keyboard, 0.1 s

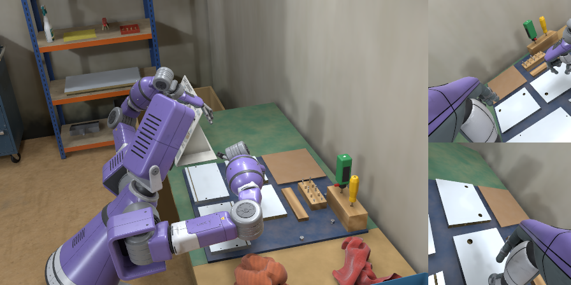R 75 1050 1509, -5 100 -3, 65 6 76, 11, tips 15 29 124, 15 65 125, 7 43 74, -10 40 66. L -126 865 1702, 0 100 0, -98 0 -21, 96, tips 15 12 123, 21 -106 124, 4 -106 125, -13 -107 122. Base. Camera 1999, -3 49 87, 100 6 0

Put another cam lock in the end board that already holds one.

R> d13 f3 s17 z5
